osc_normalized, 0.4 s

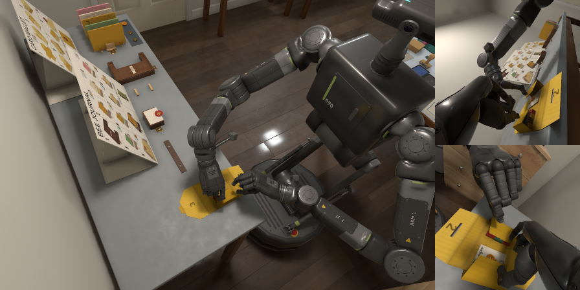R 505 -22 829, -1 -6 -100, 6 100 -6, 39, tips 14 10 115, 15 84 116, 6 44 75, -10 40 66, -22 39 60. L 441 24 865, 74 -32 -59, -24 69 -68, 9, tips 16 -29 125, 15 -63 125, 6 -44 75, -10 -40 66, -22 -39 60. Base. Camera 755 302 1738, -32 -44 -84, -88 47 9

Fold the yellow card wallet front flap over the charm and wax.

[0.000, -0.006, -0.030, -0.066, 0.003, 0.000, 0.16, 0.006, -0.006, 0.000, 0.000, 0.000, 0.000, 0.000, 0.000, 0.000, 0.000, 0.000, 0.000, 0.000, 0.000, 0.000, -0.176, -0.039, -0.029, -0.237, 0.057, 0.379, 0.81, 0.000, 0.000, 0.000, 0.000, 0.000, 0.000, 0.000, 0.000, 0.000, 0.000, 0.000, 0.000, 0.000, 0.000, 0.000, 0.000, 0.000, 0.000]
